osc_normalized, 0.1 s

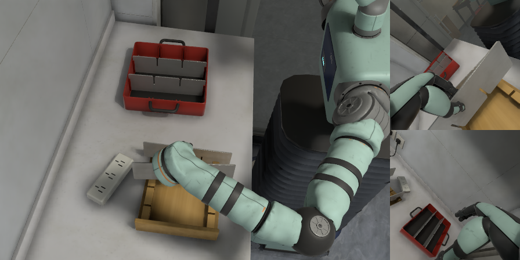R 350 -63 483, 0 0 -100, 100 0 0, 81, tips 13 -10 103, 18 89 104, 3 90 105. L 482 324 168, 0 0 -100, 1 100 0, 0, tips 13 -34 104, 20 -46 105, 4 -44 106. Base. Camera 462 786 964, 0 -59 -81, -99 -10 7

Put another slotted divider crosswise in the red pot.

[0.000, 0.000, 0.000, 0.000, 0.000, 0.000, -1.00, 0.000, 0.000, 0.000, 0.000, 0.000, 0.000, 0.000, 0.000, 0.000, 0.005, -0.049, 0.015, 0.002, -0.005, 0.042, 1.00, 0.000, 0.000, 0.000, 0.000, 0.000, 0.000, 0.000, 0.000, 0.000, 0.000, 0.000, 0.000]
